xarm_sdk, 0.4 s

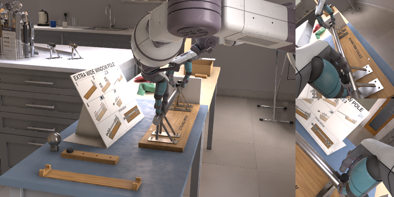R 700 -299 144, 6 3 -100, 86 50 6, 27, tips 21 34 153, 34 81 154, 9 82 155. L 612 135 144, 1 -6 -100, -21 98 -6, 27, tips 22 -34 153, 33 -82 154, 9 -81 154. Base. Camera 93 1378 533, 40 -88 -26, -91 -42 3
right.set_servo_cartesian([699.9, -298.6, 143.8, 176.3, 0.4, 120.0])
right.set_gripper_position(189)
right.move_thumb(21.3, 34.5, 153.3)
right.move_index(33.8, 81.3, 154.2)
right.move_middle(8.5, 81.5, 154.6)
left.set_servo_cartesian([612.0, 135.0, 143.9, -176.7, -0.3, -167.8])
left.set_gripper_position(191)
left.move_thumb(21.8, -34.4, 153.0)
left.move_index(33.3, -82.0, 154.2)
left.move_middle(8.7, -81.3, 154.1)
base.move(0.0, 0.0, 0.0)

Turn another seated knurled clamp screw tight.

right.set_servo_cartesian([701.3, -298.9, 143.2, 176.3, 0.1, 137.8])
right.set_gripper_position(192)
right.move_thumb(21.2, 34.6, 153.3)
right.move_index(33.8, 81.3, 154.1)
right.move_middle(8.5, 81.0, 154.6)
left.set_servo_cartesian([611.8, 134.0, 143.7, -175.8, 0.1, -149.7])
left.set_gripper_position(188)
left.move_thumb(22.1, -35.1, 153.0)
left.move_index(33.2, -82.0, 154.1)
left.move_middle(8.7, -81.0, 154.1)
